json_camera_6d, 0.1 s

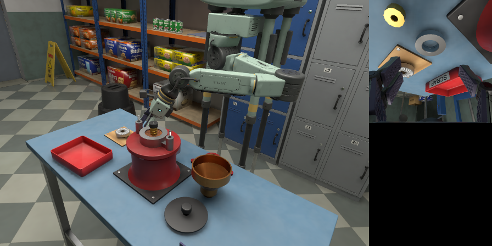R -155 26 865, -57 74 36, 5 47 -88, 89. Camera 512, 5 -88 -47
{"arm": {"position": [-0.155, 0.026, 0.865], "rotation": [0.819, 0.487, 0.303, 0.047, 0.469, -0.882], "gripper": 0.089}}

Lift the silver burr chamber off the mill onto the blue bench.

{"arm": {"position": [-0.153, -0.015, 0.843], "rotation": [0.825, 0.484, 0.293, 0.039, 0.469, -0.882], "gripper": 0.101}}
